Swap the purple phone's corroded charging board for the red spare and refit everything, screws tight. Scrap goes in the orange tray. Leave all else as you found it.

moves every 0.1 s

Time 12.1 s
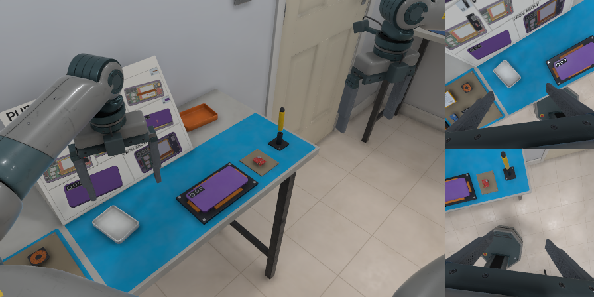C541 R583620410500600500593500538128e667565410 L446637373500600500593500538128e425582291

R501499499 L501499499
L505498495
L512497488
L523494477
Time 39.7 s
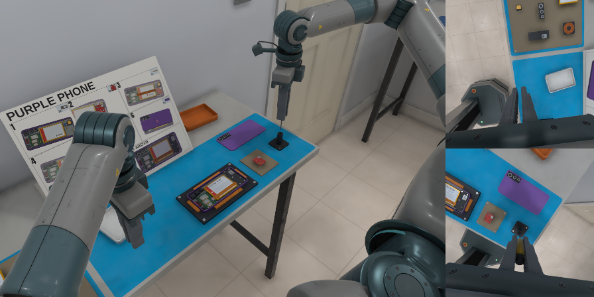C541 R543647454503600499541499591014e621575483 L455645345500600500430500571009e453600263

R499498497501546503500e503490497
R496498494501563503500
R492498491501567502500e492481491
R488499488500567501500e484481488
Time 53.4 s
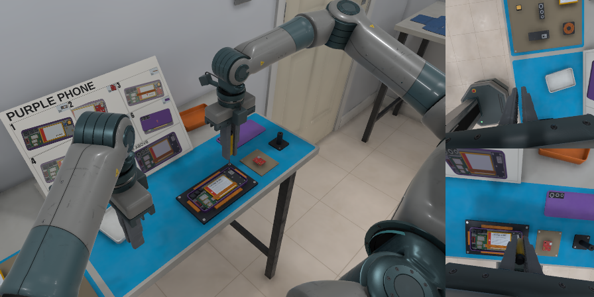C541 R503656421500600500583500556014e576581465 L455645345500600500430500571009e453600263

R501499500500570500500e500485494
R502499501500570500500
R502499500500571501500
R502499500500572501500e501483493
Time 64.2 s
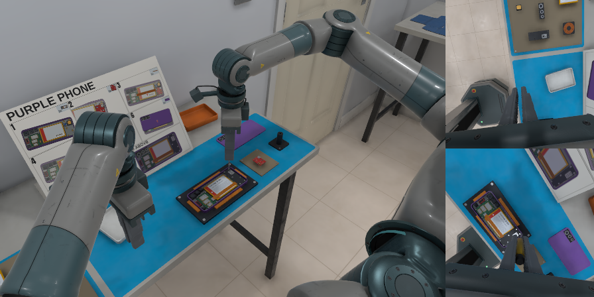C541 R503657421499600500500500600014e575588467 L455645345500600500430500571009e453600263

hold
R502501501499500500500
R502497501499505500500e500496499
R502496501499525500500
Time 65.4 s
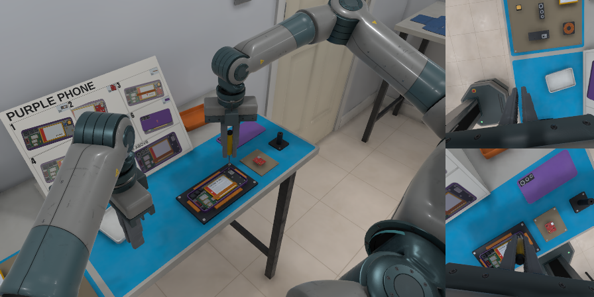C541 R503656421500600500600500495014e576578464 L455645345500600500430500571009e453600263

R502499500500572500500
R502499499500573500500e499482491
R501499500500573500500
R501499500500573500500
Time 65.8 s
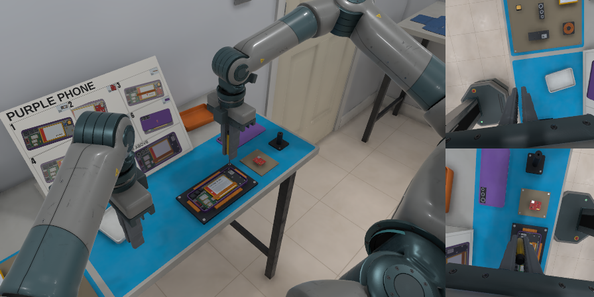C541 R503656421500600500560500420014e577571461 L455645345500600500430500571009e453600263

R502499500500573500500e499479487
R502499500500574500500
R502499500500574501500
R501499499500574501500
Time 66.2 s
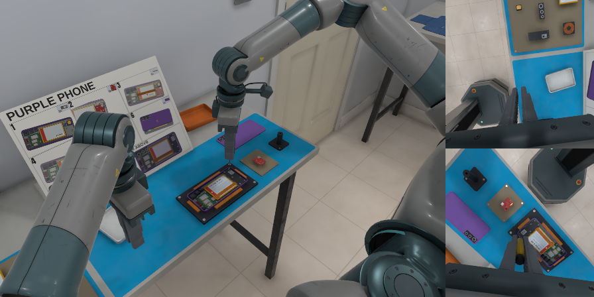C541 R503656421500600500475500403014e577563457 L455645345500600500430500571009e453600263

R501499500500573500500e497477481
R501499500500573500500
R501499500500573500500
R501499500500574500500
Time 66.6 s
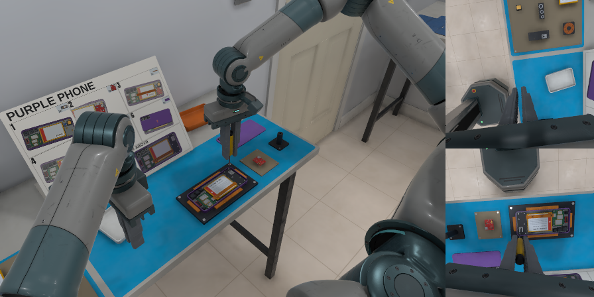C541 R503656421500600500409500458014e576555450 L455645345500600500430500571009e453600263

R501499500500574500500
R501498500500574500500
R501499500500573500500e493477466
R501501500500558500500
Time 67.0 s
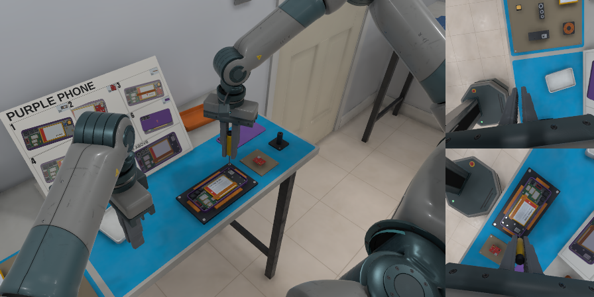C541 R503656421500600500410500544014e575546440 L455645345500600500430500571009e453600263

R501505500500534500500
R501506500500497500500
R502505500500463500500
R502505500500439500500
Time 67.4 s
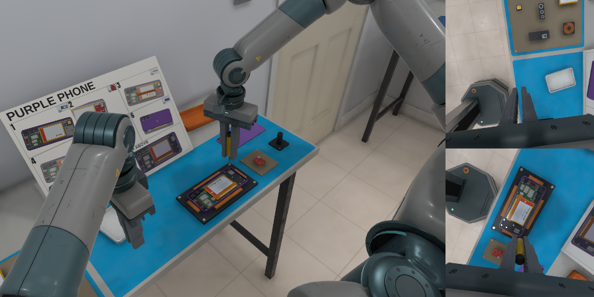C541 R503657421500600500407500538014e574545438 L455645345500600500430500571009e453600263

R502505501500429500500
R502505501499426500500
R502505501499425500500
R502505500499424500500
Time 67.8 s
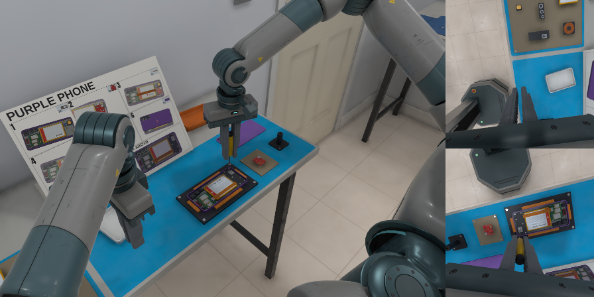C541 R503657421500600500412500453014e576554448 L455645345500600500430500571009e453600263

R502505500500424500500
R502505500499425500500e499530522
R502505500499425500500e499529519
R502505500499425500500e499529518
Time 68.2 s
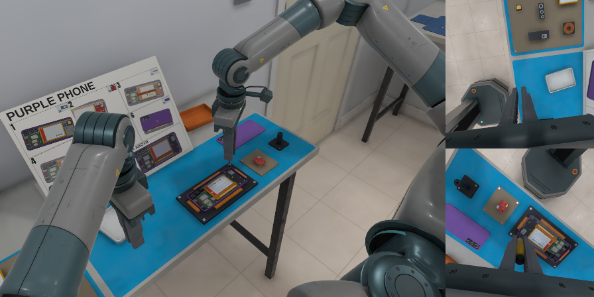C541 R503657421500600501481501402014e576562455 L455645345500600500430500571009e453600263

R502505500499424500500e498530517
R502505500499425499500e498529516
R501505501499425499500e497529514
R501505501499425499500e497527512
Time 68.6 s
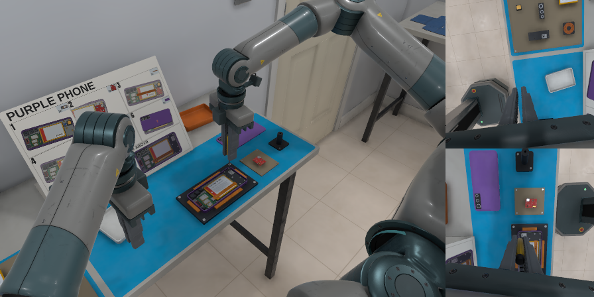C541 R503657421500600501565501424014e576570460 L455645345500600500430500571009e453600263

R501505500499426500500e498526511
R502505500499428500500e498525510
R502505500500428500500e498524509
R501505500500428500500e497524508
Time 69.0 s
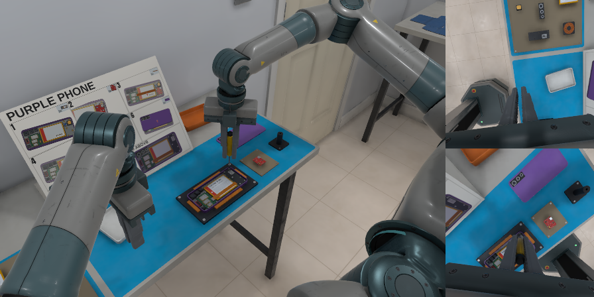C541 R503657421499600501600501501014e576576463 L455645345500600500430500571009e453600263

R501505500500428499500e497523507
R501505500499429499500e497522506
R501505500499429499500e498519505
R501505500499428500500
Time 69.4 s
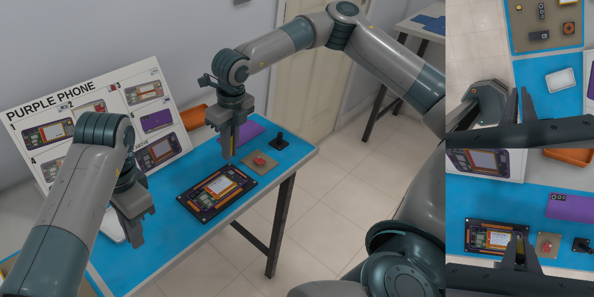C541 R503657421500600500566500575014e575582465 L455645345500600500430500571009e453600263

R502505500500428500500
R502505500500434500500
R502505500500454500500
hold
